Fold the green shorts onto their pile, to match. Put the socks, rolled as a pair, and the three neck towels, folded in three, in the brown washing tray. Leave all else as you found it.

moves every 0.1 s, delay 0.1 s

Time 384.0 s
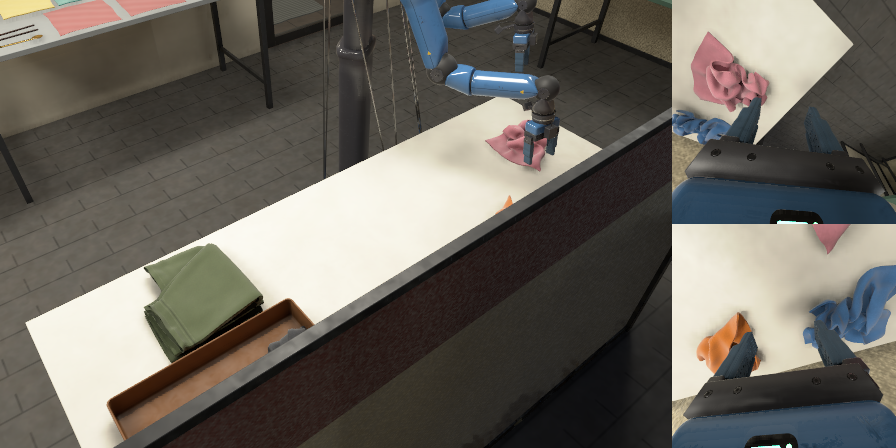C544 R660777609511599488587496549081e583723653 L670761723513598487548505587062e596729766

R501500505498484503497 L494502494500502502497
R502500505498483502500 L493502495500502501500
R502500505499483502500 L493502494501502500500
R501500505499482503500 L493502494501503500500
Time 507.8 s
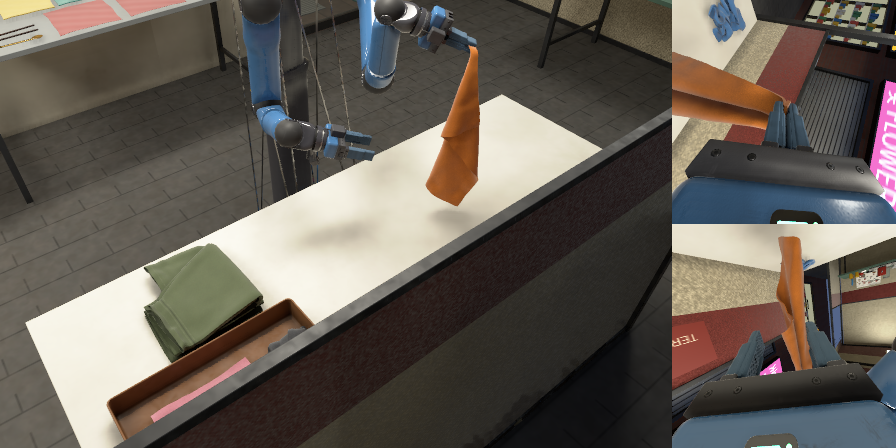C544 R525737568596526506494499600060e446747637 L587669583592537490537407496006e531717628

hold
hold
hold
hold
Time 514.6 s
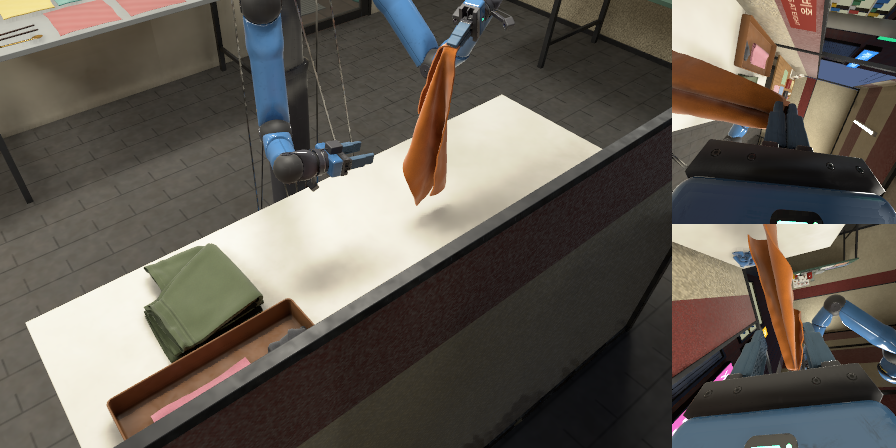C544 R520729554584517551448500586052e455744598 L572669581445534424480406472006e577719652

hold
hold
hold
hold
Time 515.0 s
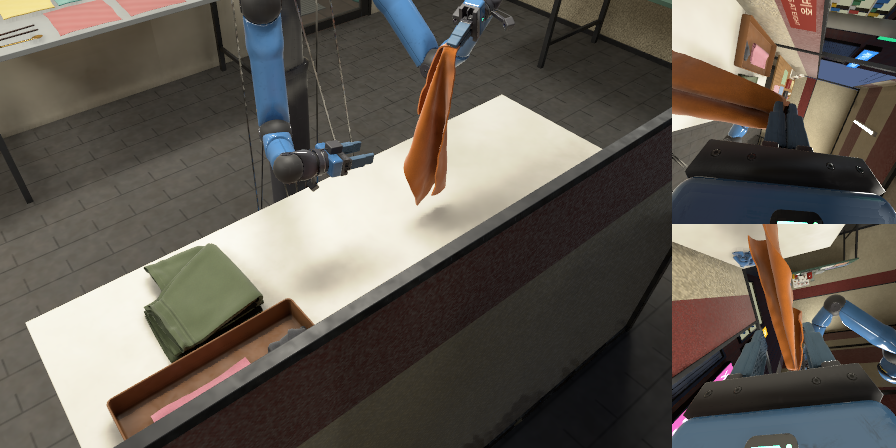C544 R520729554584517551448500586052e455744598 L572669581445534424480406472006e577719652

hold
hold
hold
hold
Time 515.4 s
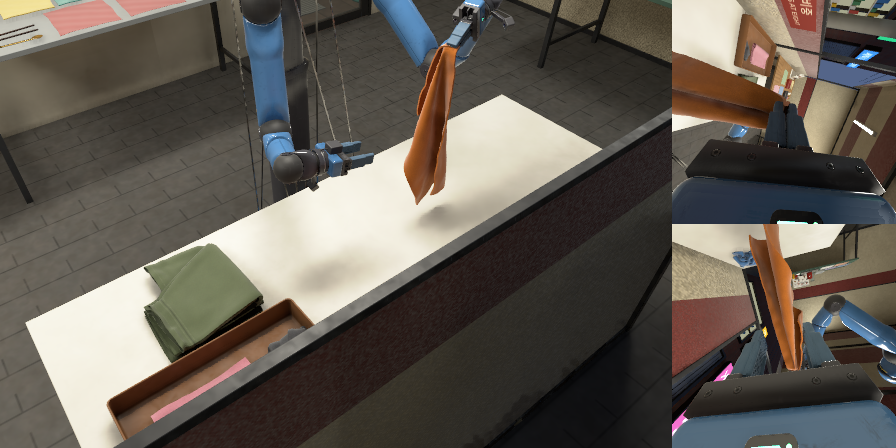C544 R520729554584517551448500586052e455744598 L572669581445534424480406472006e577719652

hold
hold
hold
hold
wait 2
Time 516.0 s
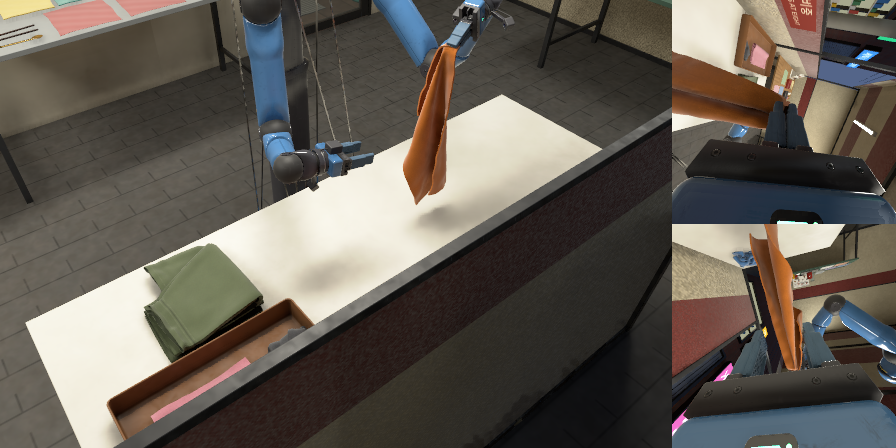C544 R520729554584517551448500586052e455744598 L572669581445534424480406472006e577719652

hold
hold
hold
hold
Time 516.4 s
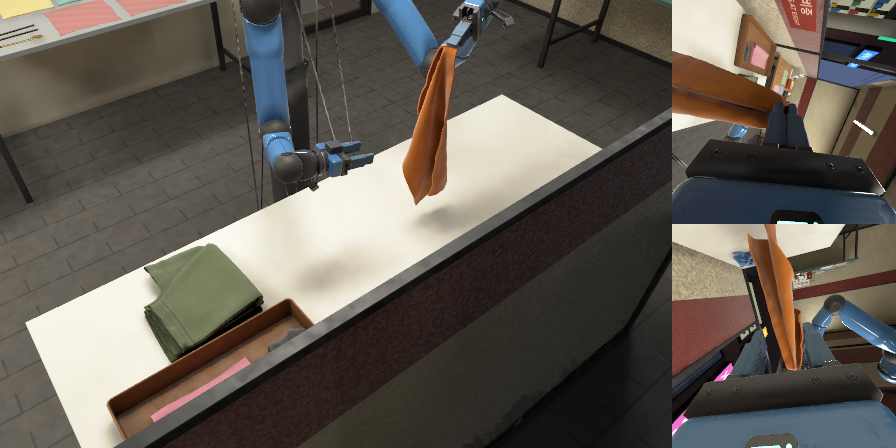C544 R520729554584517551448500586052e455744598 L572669581445534424480406472006e577719652

hold
hold
hold
hold
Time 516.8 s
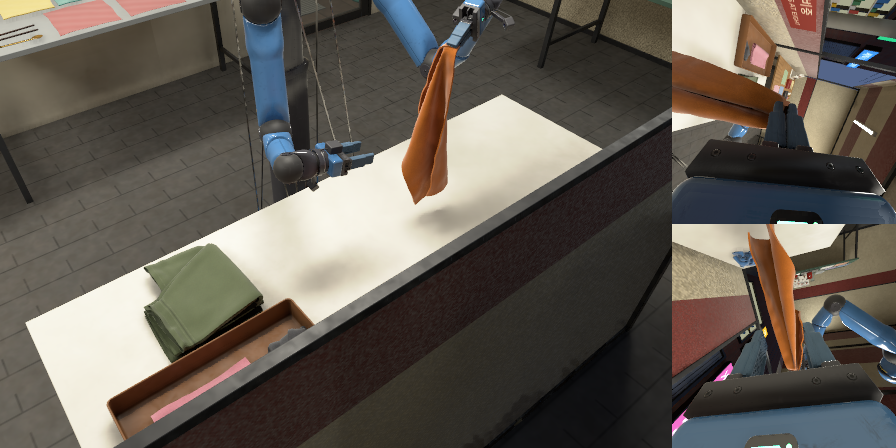C544 R520729554584517551448500586052e455744598 L572669581445534424480406472006e577719652

hold
hold
hold
hold
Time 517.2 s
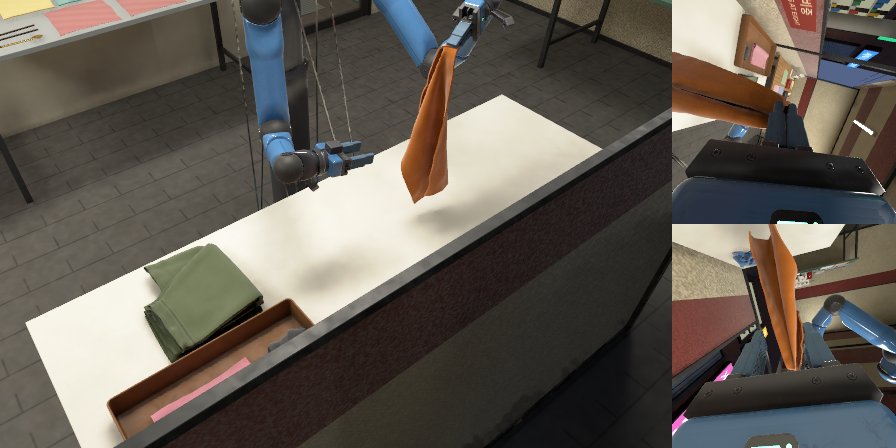C544 R520729554584517551448500586052e455744598 L572669581445534424480406472006e577719652

hold
hold
hold
R503494508500501499496
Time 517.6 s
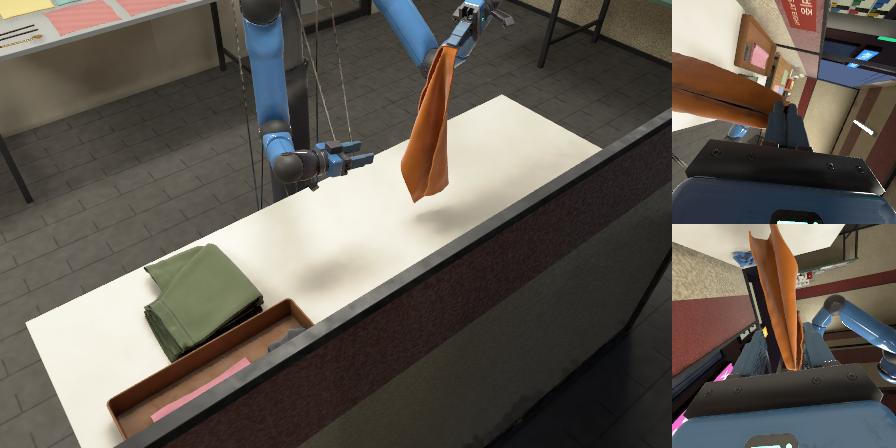C544 R520729554584517551448500586052e455744598 L572669581445534424480406472006e577719652

R507489517501503499494
R510486523501504499500
R513483527501504498500
R514483529501505497494
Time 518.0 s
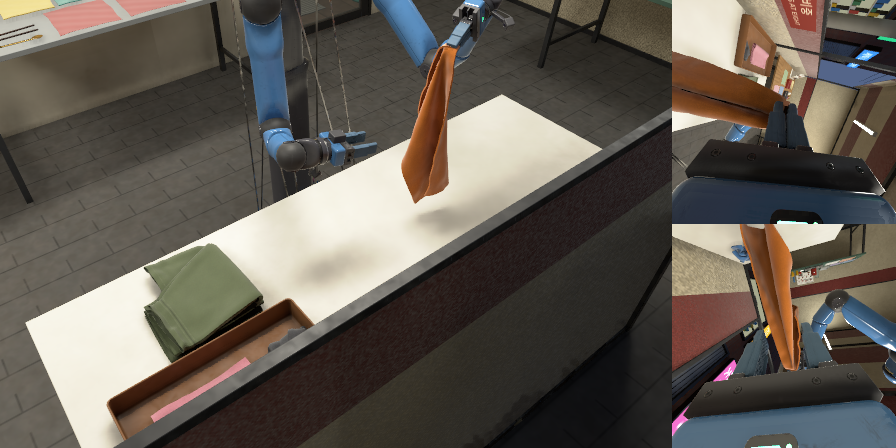C544 R524724562587516547452500588046e455746604 L572669581445534424480406472006e577719652

R515484531501505497492
R516485531502505497500
R517488530502506497500
R517493528501505497500
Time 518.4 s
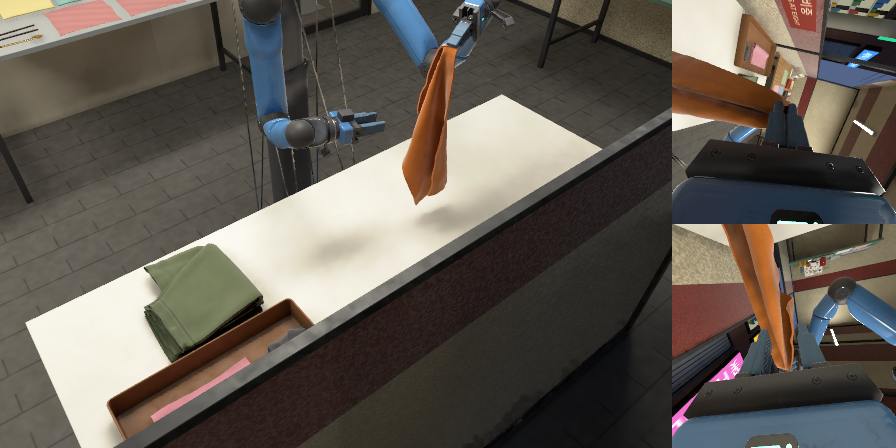C544 R531718575591511540460500591038e453747616 L573669581445534424480406472006e577719652

R518496526501504498500
R522498520
R525499513500501499497
R526500507500500500497
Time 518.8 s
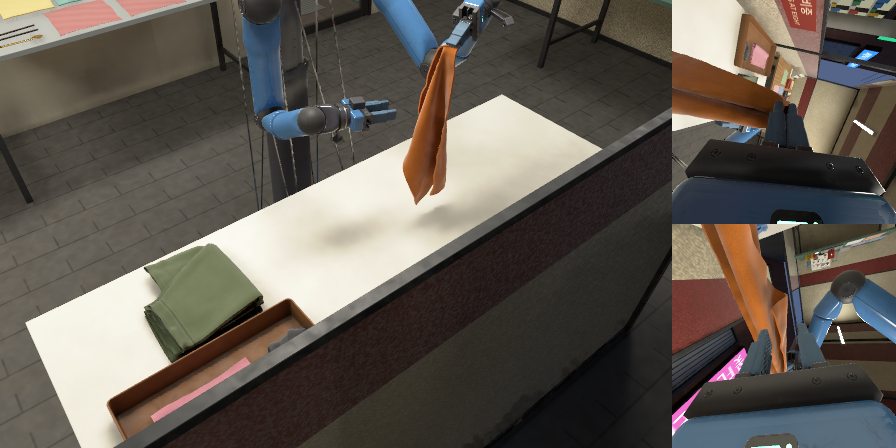C544 R540716585593509536464500593038e449748625 L572669581445534424480406472006e577719652

R522501504500500500500
R513500502
hold
hold
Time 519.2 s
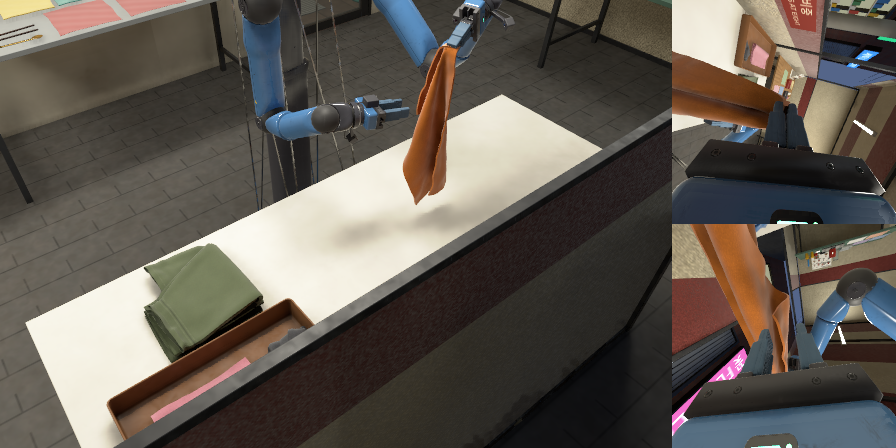C544 R548716587593508536464500593035e450748623 L573669581445534424480406472006e577719652

R499500500
hold
hold
hold
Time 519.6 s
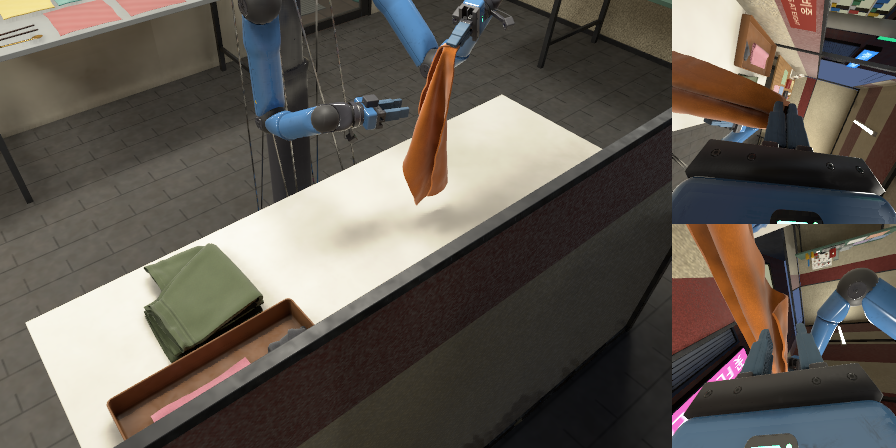C544 R547716587593508536464500593035e450748623 L572669581445534424480406472006e577719652

hold
hold
hold
hold
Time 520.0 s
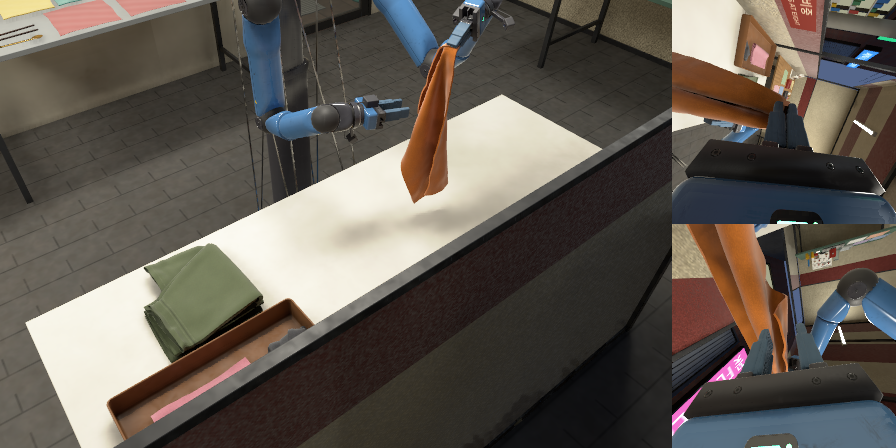C544 R548716587593509536464500593035e450748623 L573669581445534424480406472006e577719652

hold
hold
hold
hold
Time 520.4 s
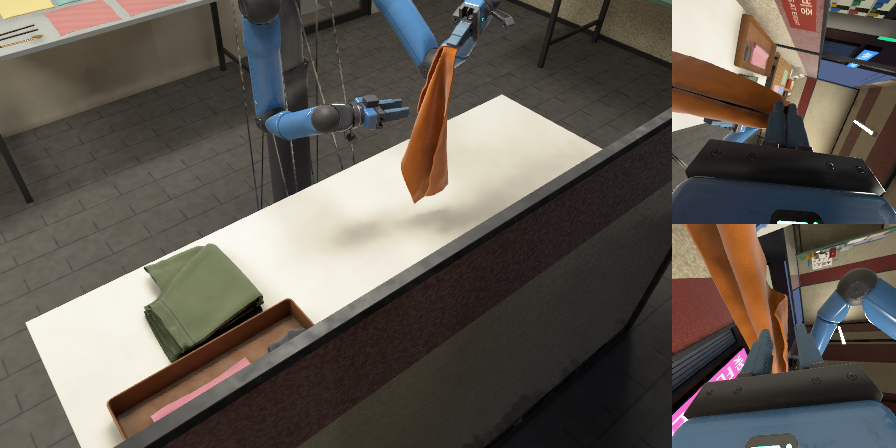C544 R548716587593509536464500593035e450748623 L573669581445534424480406472006e577719652

hold
hold
hold
hold
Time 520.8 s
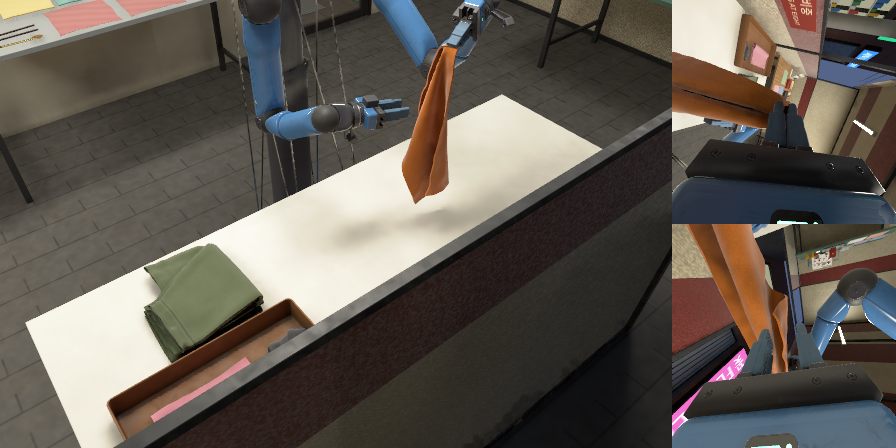C544 R548716587593509536464500593035e450748623 L572669581445534424480406472006e577719652

hold
hold
hold
hold
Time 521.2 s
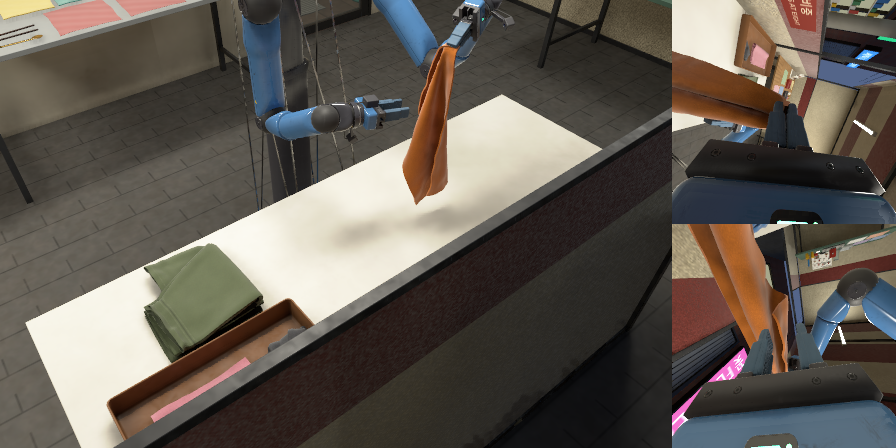C544 R548716587593509536464500593035e450748623 L573669581445534424480406472006e577719652

hold
hold
hold
hold
